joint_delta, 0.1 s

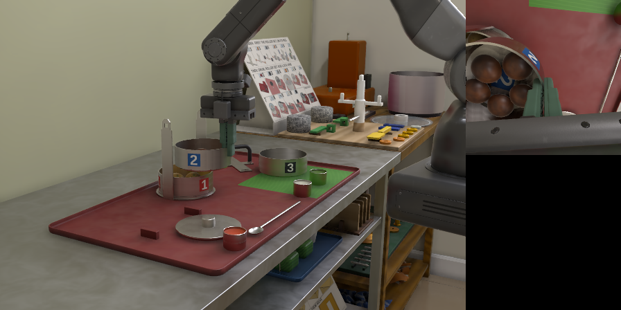R joints -27 46 90 0 44 96, 527 164 115, 0 0 -100, -94 -35 0, 2. Torso joints 482. Base. Camera -274 1073 406, 63 -73 -24, -76 -65 0

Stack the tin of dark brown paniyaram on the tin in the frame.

R501501498500498500498 B500500500
